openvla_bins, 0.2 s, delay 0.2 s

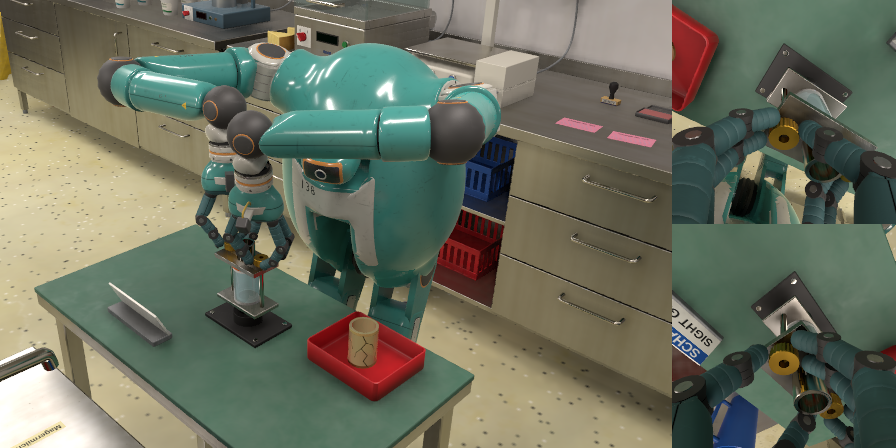R -186 26 1265, -1 93 36, 98 -7 21, 22, tips 0 -21 145, 12 14 145, -12 22 146. L -129 58 1205, 0 82 57, -97 -13 18, 20, tips 0 20 145, 12 -11 143, -12 -21 146. Base. Camera 763, 3 -89 -46

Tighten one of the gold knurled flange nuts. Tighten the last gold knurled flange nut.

126 128 126 131 50 88 54 128 128 128 128 129 128 128 128 128 130 127 129 130 50 85 43 128 128 128 128 126 128 128 128 128 128 128 128
